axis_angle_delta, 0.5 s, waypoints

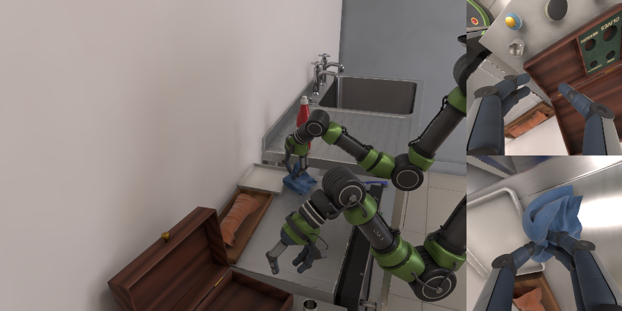R 619 -244 56, 6 0 -100, -94 33 -5, 0, tips 0 -10 146, 12 8 146, -12 6 147. L 536 389 172, 24 -3 -97, 77 62 17, 43, tips 0 31 145, 12 -30 147, -12 -29 147. Base. Camera 413 1146 856, 27 -85 -46, -96 -28 -5

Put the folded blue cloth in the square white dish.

right position: 10.2 -1.8 0.0; rotation: -0.21 -0.72 0.66 11.3; thumb: 0.0 1.2 -0.5; index: 0.0 -0.9 -0.3; middle: 0.0 -1.0 -0.4
left position: -0.1 0.1 0.0; rotation: 0.31 0.58 -0.75 0.4; gripper: 4.4; thumb: 0.0 0.0 0.0; index: 0.0 0.0 0.0; middle: 0.0 0.0 0.0
base: 0.0 0.0 0.0
